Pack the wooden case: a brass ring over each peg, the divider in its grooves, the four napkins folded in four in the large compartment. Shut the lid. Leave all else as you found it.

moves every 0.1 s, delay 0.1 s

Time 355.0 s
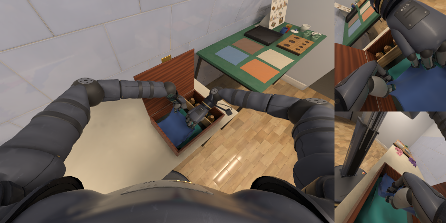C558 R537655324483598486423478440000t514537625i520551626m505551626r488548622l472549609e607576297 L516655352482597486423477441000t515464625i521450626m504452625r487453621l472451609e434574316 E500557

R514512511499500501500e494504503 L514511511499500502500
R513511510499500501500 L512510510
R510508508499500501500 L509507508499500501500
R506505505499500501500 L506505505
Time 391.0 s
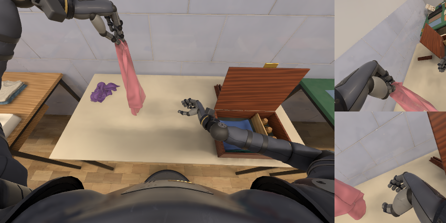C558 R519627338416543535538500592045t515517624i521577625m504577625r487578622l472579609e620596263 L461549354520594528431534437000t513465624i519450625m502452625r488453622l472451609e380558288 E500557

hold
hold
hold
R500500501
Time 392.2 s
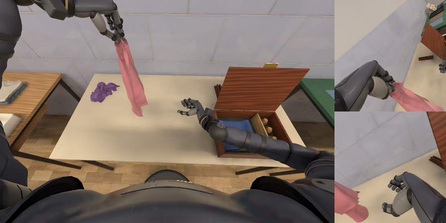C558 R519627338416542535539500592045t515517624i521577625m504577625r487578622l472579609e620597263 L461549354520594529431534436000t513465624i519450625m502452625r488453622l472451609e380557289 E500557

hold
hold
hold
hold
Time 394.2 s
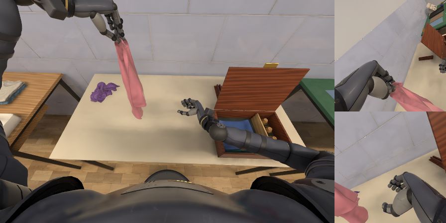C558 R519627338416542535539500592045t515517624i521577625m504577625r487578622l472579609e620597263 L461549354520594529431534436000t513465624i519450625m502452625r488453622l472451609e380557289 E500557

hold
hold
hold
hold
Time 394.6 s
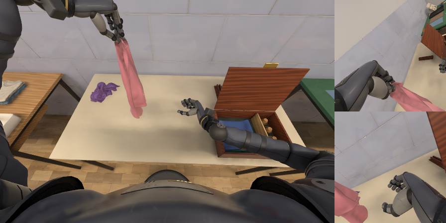C558 R519627338416542535539500592045t515517624i521577625m504577625r487578622l472579609e620597263 L461549354520594529431534436000t513465624i519450625m502452625r488453622l472451609e380557289 E500557

hold
hold
hold
hold
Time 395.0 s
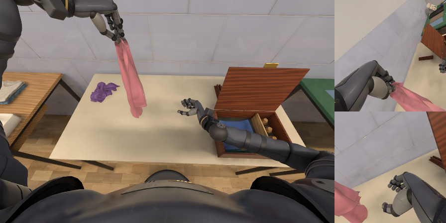C558 R519627338416542535539500592045t515517624i521577625m504577625r487578622l472579609e620597263 L461549354520594529431534436000t513465624i519450625m502452625r488453622l472451609e380557289 E500557

hold
hold
hold
hold
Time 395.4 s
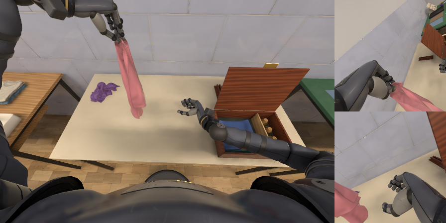C558 R519627338416542535539500592045t515517624i521577625m504577625r487578622l472579609e620597263 L461549354520594529431534436000t513465624i519450625m502452625r488453622l472451609e380557289 E500557

hold
hold
hold
hold
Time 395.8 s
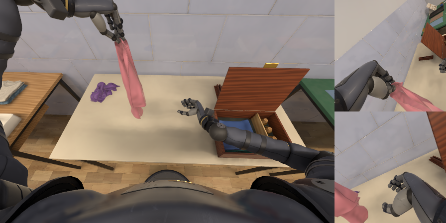C558 R519627338416542535539500592045t515517624i521577625m504577625r487578622l472579609e620597263 L461549354520594529431534436000t513465624i519450625m502452625r488453622l472451609e380557289 E500557

hold
hold
hold
hold
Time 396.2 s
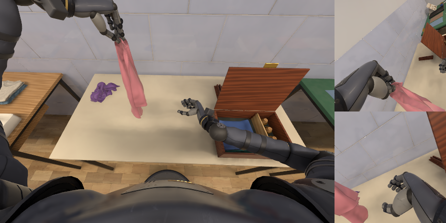C558 R519627338416542535539500592045t515517624i521577625m504577625r487578622l472579609e620597263 L461549354520594529431534436000t513465624i519450625m502452625r488453622l472451609e380557289 E500557

hold
hold
R499500500 L499499501499498499500
R497499501500501499500 L499499503499496499500
R495499503500502499500 L499500505500494498500
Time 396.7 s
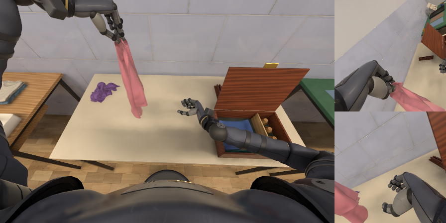C558 R518627339416542535539500592045t515517624i521577625m504577625r487578622l472579609e619597264 L461549354520594529433534434000t513465624i519450625m502452625r488453622l472451609e380557289 E500557

R494499504499503500500 L499500506500492497500
R493499504499503500500 L499500507499490497500
R493498504500503499500 L499499507499489497500
R493498504500504499500e491505508 L499499507500489496500
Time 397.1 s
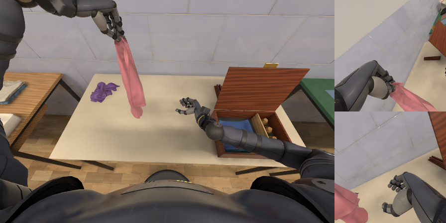C558 R516626340418543538542501591045t515517624i521577625m504577625r487578622l472579609e617599266 L460549357520593530442536427000t513465624i519450625m502452625r488453622l472451609e380557289 E500557

R493499504499504500500 L499499507500490496500
R493499504500503500500 L499500507499490497500
R493499504500503499500 L499500508499490497500
R493498504500504499500 L499499508499489497500
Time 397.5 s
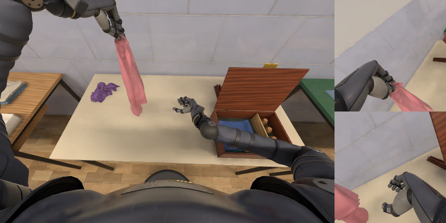C558 R513626342420544542547501588045t515517624i521577625m504577625r487578622l472579609e613602269 L460549360520592532456538419000t513465624i519450625m502452625r488453622l472451609e381557290 E500557

R493498504500504499500 L498499508500489497500
R493498504499503500500 L499499507500490496500
R492498504499503500500 L499500507499490496500
R493499504500504499500 L499500507499489497500
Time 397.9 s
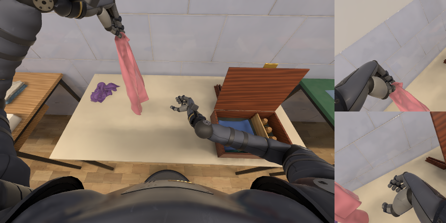C558 R510625344423545546552501586045t515517624i521577625m504577625r487578622l472579609e608605271 L459549364520592535472539412000t513465624i519450625m502452625r488453622l472451609e383557292 E500557

R493499504500504499500 L499499507499489497500
R493499504500503500500 L499499507500490497500
R493498505500503500500 L499500508500490497500
R493498504499504499500e488504509 L499500508499490497500
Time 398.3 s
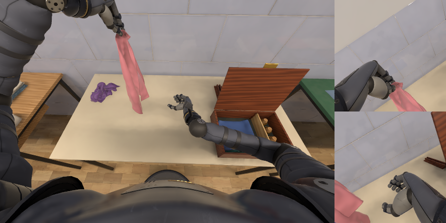C558 R507625346426545550556500583045t515517624i521577625m504577625r487578622l472579609e603608273 L458548367519591537488539409000t513465624i519450625m502452625r488453622l472451609e386557295 E500557

R493499504499504499500 L499499507499489497500
R492499505500503500500 L498500507499489497500
R493498504500503500500 L499500508499490496500
R493498504500504499500 L499499508499490496500e508496507
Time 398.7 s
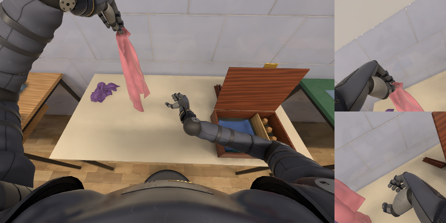C558 R504624348429546553560501580045t515517624i521577625m504577625r487578622l472579609e597610276 L458548371517591538505538408000t513465624i519450625m502452625r488453622l472451609e389557298 E500557

R493498504500504499500 L499499507500489497500e508494507
R493499504499503500500 L499499507500489497500
R493499504499503500500 L499500507499490497500
R493498504500503499500 L499499507499490497500
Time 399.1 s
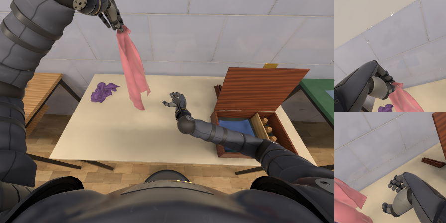C558 R501624350432547557565501576045t515517624i521577625m504577625r487578622l472579609e592613278 L457548374516590540522536409000t513465624i519450625m502452625r488453622l472451609e392556301 E500557

R493498504500504499500 L499499508499489497500
R492499504500504500500 L500500508499490497500
R492499504500503500500 L499500508500490497500
R493499504499503499500 L499500507500489496500
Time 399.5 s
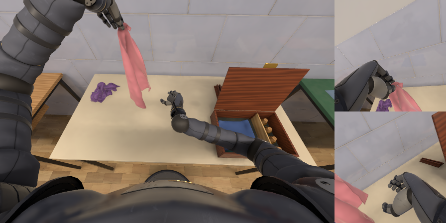C558 R498623352436548560569500573045t515517624i521577625m504577625r487578622l472579609e586615280 L457548378514590541537533414000t513465624i519450625m502452625r488453622l472451609e397555305 E500557

R493498504499503499500e487501508 L499499507499489496500
R493498505500504500500e487500507 L499499507499490497500
R493499505500504500500e486501505 L499499508499490497500
R493498504500503499500 L499499508499489497500
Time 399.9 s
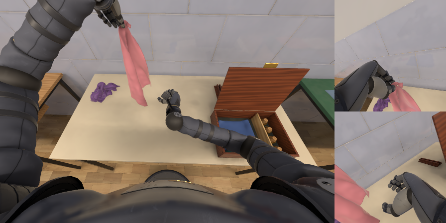C558 R495623354440549563572500569045t515517624i521577625m504577625r487578622l472579609e580615283 L456548381513590542553530420000t513465624i519450625m502452625r488453622l472451609e402554308 E500557

R493499504499503499500 L499500507499490497500
R493498504499503500500 L499500507500490497500
R494499504500503500500 L499500507500490497500
R494499503500503500500 L499499505500493498500
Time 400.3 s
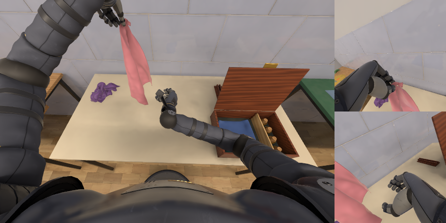C558 R491622357443550566576501565045t515517624i521577625m504577625r487578622l472579609e573616284 L455548385510590543567526431000t513465624i519450625m502452625r488453622l472451609e408553311 E500557

L500499503500495498500
R498499500
hold
hold
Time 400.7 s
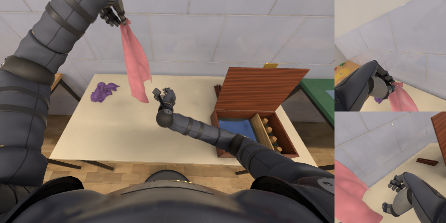C558 R490622357445550567577501563045t515517624i521577625m504577625r487578622l472579609e571616285 L455548387510589544572524435000t513465624i519451625m502452625r488453622l472451609e410552312 E500557

hold
hold
hold
hold
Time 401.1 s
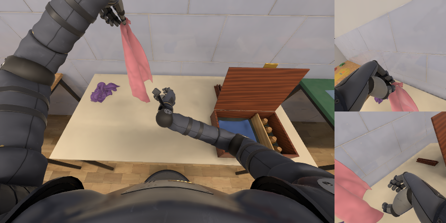C558 R490622357445550567577501563045t515517624i521577625m504577625r487578622l472579609e571616285 L455548386510589544572524435000t513465624i519451625m502452625r488453622l472451609e410552312 E500557

hold
hold
hold
hold
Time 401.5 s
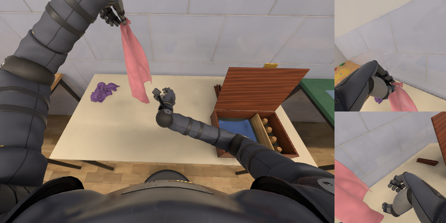C558 R490622357445550567577501563045t515517624i521577625m504577625r487578622l472579609e571616285 L455548386509589544572524435000t513465624i519451625m502452625r488453622l472451609e410552312 E500557

hold
hold
hold
hold
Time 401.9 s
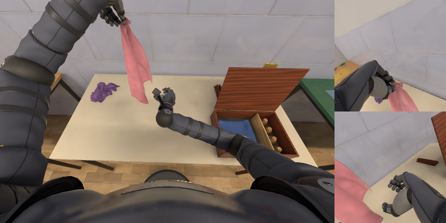C558 R490622357445550567577501563045t515517624i521577625m504577625r487578622l472579609e571616285 L455548386509589544572524435000t513465624i519451625m502452625r488453622l472451609e410552312 E500557

hold
hold
hold
hold
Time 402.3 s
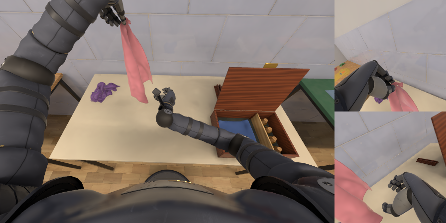C558 R490622357445550567577501563045t515517624i521577625m504577625r487578622l472579609e571616285 L455548386509589544572524435000t513465624i519451625m502452625r488453622l472451609e410552312 E500557

hold
hold
hold
hold
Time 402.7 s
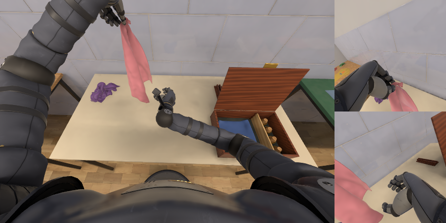C558 R490622357445550567577501563045t515517624i521577625m504577625r487578622l472579609e571616285 L455548386509589544572524435000t513465624i519451625m502452625r488453622l472451609e410552312 E500557

hold
hold
hold
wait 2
R498500505500501499500
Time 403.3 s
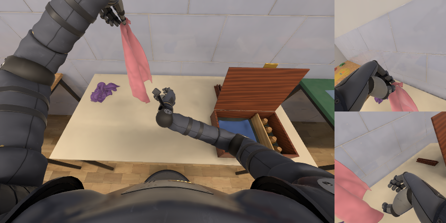C558 R490622357445550567577501563045t515517624i521577625m504577625r487578622l472579609e571616285 L455548386509589544572524435000t513465624i519451625m502452625r488453622l472451609e410552312 E500557

R496500511500502499500
R492500519500503500500
R489501525500505500500i500499500r500499500l500499500e479494513 L500500500499500500500
R488501528500505500500e476491515
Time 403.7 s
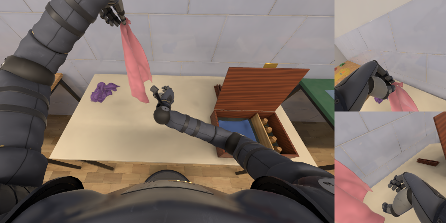C558 R488622362447550568579500561045t515517624i521577625m504577625r487578622l472579609e566616287 L455548386509589544572524435000t513465624i519451625m502452625r488453622l472451609e410552312 E500557

R488501528500505500500t500501500e476491513
R488500526500504500500m500499500
R488500523r500499500l500499500
R488501520500502500500t500505500i500497500m500498500
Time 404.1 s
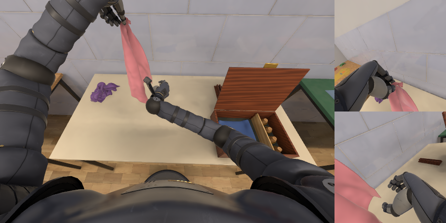C558 R482622376452550572583500555043t515518624i521576625m504576625r487577622l472579609e554611293 L455548386509590543572524435000t513465624i519451625m502452625r488453622l472451609e410552312 E500557

R488502518t500501500i500498500r500499500l500499500
R488502517t500506500i500497500m500498500e486487512
R490502515t500499500i500501500m500499500e490483515
R492501512i500501500e492485512
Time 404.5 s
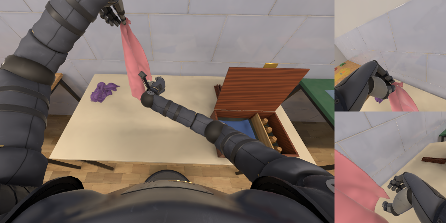C558 R477623383453550573584500554038t515521624i521574625m504575625r487576622l472578609e548607297 L455548386509590543572524435000t513465624i519450625m502452625r488453622l472451609e410552312 E500557

R495501508500501500500e494490508 L500500500
hold
hold
hold
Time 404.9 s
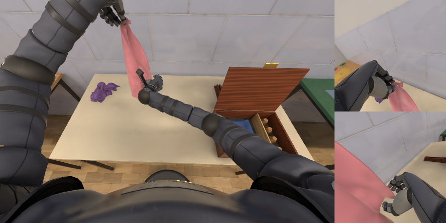C558 R475624387454550573585500553040t515520624i521575625m504574625r487576622l472578609e545603300 L455548387509590543572524435000t513465624i519450625m502452625r488453622l472451609e410552312 E500557

hold
R500500500
Ri500499500m500499500r500499500
Rt500504500i500495500m500495500r500494500l500495500
hold
Rt500504500i500495500m500495500r500494500l500495500
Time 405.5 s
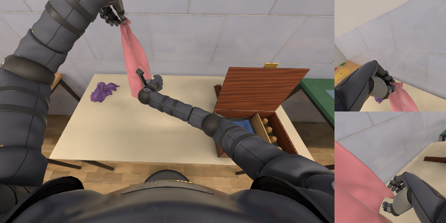C558 R475624387454550573585500553035t515521624i521572625m504571625r487572622l472575609e545603300 L455548387509590543572524435000t513465624i519450625m502452625r488453622l472451609e410552312 E500557

Rt500503500i500495500m500495500r500494500l500495500
Rt500503500i500495500m500495500r500494500l500495500
Rt500503500i500495500m500495500r500494500l501495500
Rt500504500i500495500m500495500r500494500l501494500
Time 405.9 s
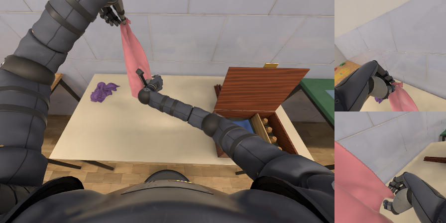C558 R475624387454550573585500553025t515525624i521566625m504565625r487565622l472569609e545603300 L455548387509590543572524435000t513465624i519450625m502452625r488453622l472451609e410552312 E500557

Rt500504500i500495500m500495500r500494500l500495500
Rt500504500i500494500m500495500r500494500l500495500
Rt500504500i500494500m500495500r500494500l500495500
Rt500504500i500494500m500495500r500494499l500495500
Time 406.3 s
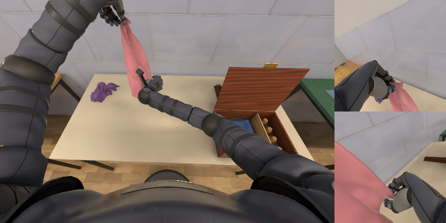C558 R475624387454550573585500553016t515529624i521560626m504560625r487558622l472563609e545603300 L455548387509590543572524435000t513465624i519450625m502452625r488453622l472451609e410552312 E500557

Rt500504500i500494500m500495500r500495499l500494500
Rt500504500i500494500m500495500l500494500
Rt500505500m500496500
Rt500505500
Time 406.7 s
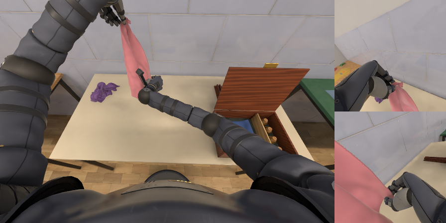C558 R475624387454550573585500553004t515534624i521553626m504553626r487552621l472555609e545603300 L455548387509590543572524435000t513465624i519450625m502452625r488453622l472451609e410552312 E500557

Rt500505500i500496499m500496500r500497500l500496500
Rt500505500i500496499m500495500r500496500l500495500
Rt500506500
Rt500505499i500497499m501498499
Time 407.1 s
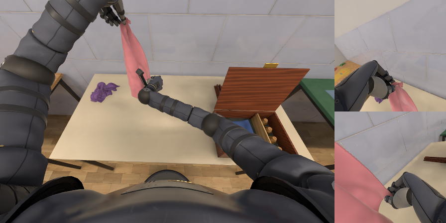C558 R475624387454550573585500553000t515537625i521550626m503549626r487548621l472550610e545603300 L455548387509590543572524435000t513465624i519450625m502452625r488453622l472451609e410552312 E500557

Rt501515495i499491497m501495497
Rt503526490i498486494m501492496
Rt504532485i498482492m501490495
hold
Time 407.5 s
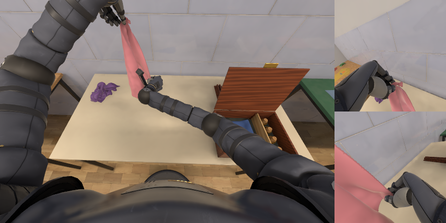C558 R475624387454550573585500553000t514538625i518549625m504549627r487547621l472549609e545603300 L455548387509590543572524435000t513465624i519450625m502452625r488453622l472451609e410552312 E500557

Rt505532485m501490494
hold
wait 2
R504497500499498499500 L499500500500501501500
R508493500498497498500e515494507 L498501501500502501500
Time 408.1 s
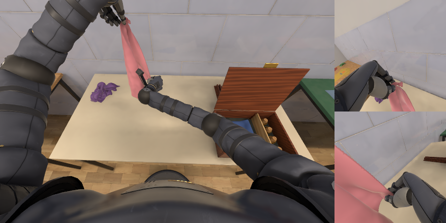C558 R475624387454550573585500553000t515538625i520549625m505549626r487547621l472549609e545603300 L455548387509590543572524435000t513465624i519450625m502452625r488453622l472451609e410552312 E500557

R513489501498495497500e522491509 L497503502500504502500
R517486502497493495500 L495504503499506503500
R519483501496491494500 L494505504499506504500
R520482501495491494500 L494505504499506504500
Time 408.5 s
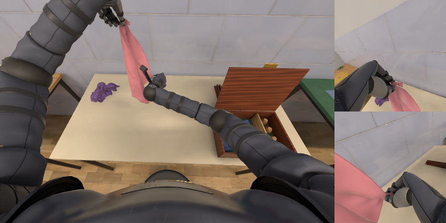C558 R480620387452555568580497559000t515538625i520549625m505549626r487547621l472549609e554600303 L453549387509590542567525431000t513465624i519450625m502452625r488453622l472451609e407553311 E500557

R520482501495491494500 L494506504499506504500
R520483501496491494500 L493506504499506503500
R519482501496491494500 L493505504499507503500
R518482501496492494500e524484506 L494505503499507504500
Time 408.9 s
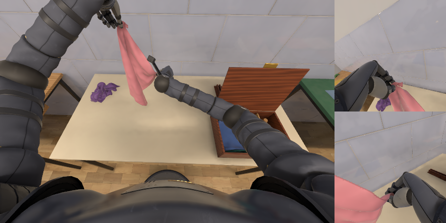C558 R489612387449564557571495570000t514538625i520549625m505549626r487547621l472549609e566596306 L451552389508591540559528424000t513465624i519450625m502452625r488453622l472451609e404554309 E500557

R517482502497492493500e521482507 L494505503499506504500e491499495
R515483503498492492500e518483505 L494505503499506503500
R512482503499493492500e514484505 L493506503500506502500
R510482503500493492500e511484505 L494507503500507502500
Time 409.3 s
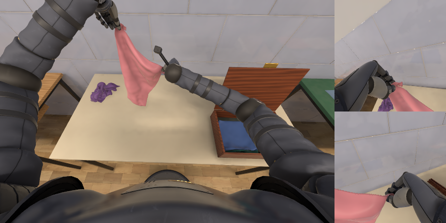C558 R497604388450573547560490579000t514538625i520549625m505549626r487547621l472549609e576587309 L447555391506593537549530418000t513465624i519450625m502452625r488453622l472451609e399555307 E500557

R509482503500493491500e510484505 L493508503500507502500
R509482503501493491500e509483505 L493508502500507501500
R509483503501493491500 L494510501500507501500
R509482503500493491500 L494510501501507500500
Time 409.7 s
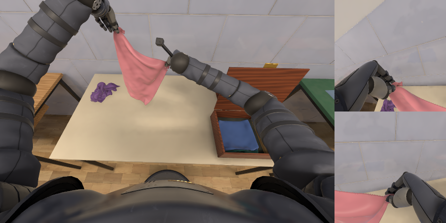C558 R501597389455578543551483584000t514538625i520549625m505549626r487547621l472549609e580582310 L445558392508593536540531414000t513465624i519450625m502452625r488453622l472451609e397556304 E500557

R509482503500493491500 L494511502501508500500
R509482503501494491500 L493510502500508500500
R508482503501494491500 L494510501500507500500
R509482503501493491500 L494509501501507500500
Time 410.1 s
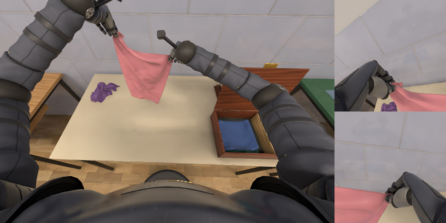C558 R505590390462584539539476589000t514538625i520549625m505549626r487547621l472549609e583575312 L442563393511593536529531410000t513465624i519450625m502452625r488453622l472451609e392560301 E500557

R509482503500493491500 L494510501501508500500
R509482503500493491500 L493510501501507500500
R509482503501493491500e507480502 L493511501501507500500
R509483503501493491500 L494511502500508500500
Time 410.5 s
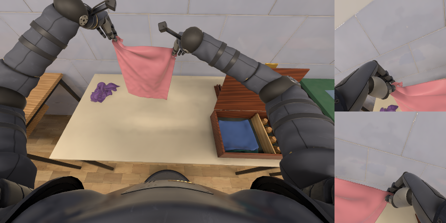C558 R509582392470588536526471592000t514538625i520549625m505549626r487547621l472549609e586568313 L440567393515592535519532407000t513465624i519450625m502452625r488453622l472451609e388562297 E500557

R509483503500494491500 L494510502500507500500
R508484503500494492500 L494509501501506500500
R506488502501495494500 L495507501501505500500
R504491501501497496500 L497504501501504500500
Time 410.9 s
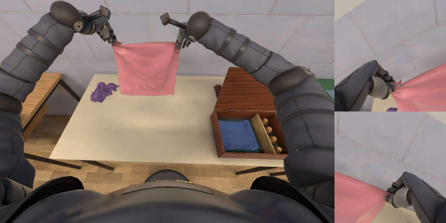C558 R513574393479592535511467594000t514538625i520549625m505549626r487547621l472549609e588559313 L437572394519592534508533406000t513465624i519450625m502453625r488453622l472451609e385565293 E500557

R503496500 L499502500
hold
hold
hold
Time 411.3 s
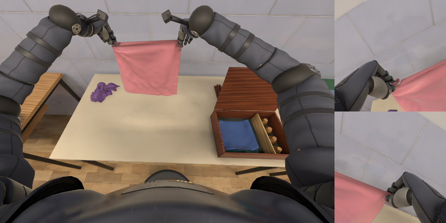C558 R514573393481592535509466594000t514538625i520549625m505549626r487547621l472549609e589559313 L437573394520592534506534406000t514465624i519450625m502453625r488453622l472451609e385565292 E500557

hold
hold
hold
hold
